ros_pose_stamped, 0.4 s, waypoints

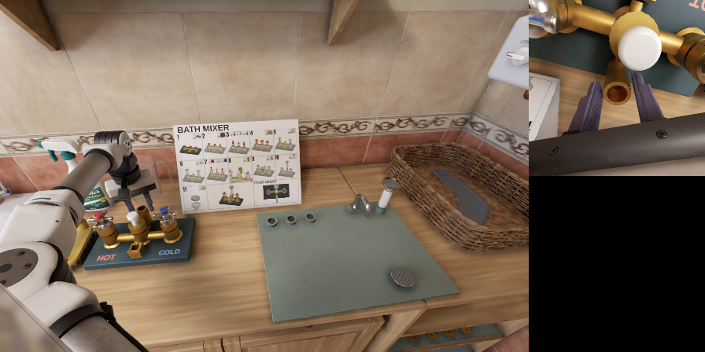R 509 592 972, 0 0 -100, -89 45 0, 35. Base. Head 28 37. Camera 247 41 1474, 70 37 -61, 47 -88 0
pose: {position: {x: 0.5087, y: 0.5915, z: 0.9724}, orientation: {x: -0.522, y: 0.853, z: 0.001, w: 0.000}}
gripper: {position: 0.0355}
base: {forward: 0.0000, left: 0.0000, turn_left: 0.000}
head: {pan: 0.487, tilt: 0.651}

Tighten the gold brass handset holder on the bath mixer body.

pose: {position: {x: 0.5088, y: 0.5914, z: 0.9722}, orientation: {x: -0.849, y: 0.528, z: 0.002, w: 0.001}}
base: {forward: -0.0001, left: -0.0001, turn_left: 0.000}
